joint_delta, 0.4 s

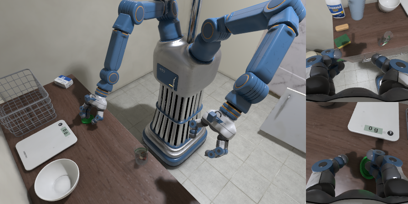R joints -21 75 -18 74 16 -12 75, 704 4 47, 72 16 -67, 21 -98 0, 36, tips 0 -30 116, 15 28 117, -15 29 117. L joints 73 35 47 91 -12 21 42, 540 500 228, 70 -9 -71, -14 -99 0, 56, tips 0 40 111, 15 -39 112, -15 -39 112. Torso joints 261. Camera 873 632 736, -48 -52 -71, -74 67 1

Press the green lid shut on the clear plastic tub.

R494512500511500479509501t500500500i500500500m500500500 L499501499499500501500501t500500499i500500499m500499500
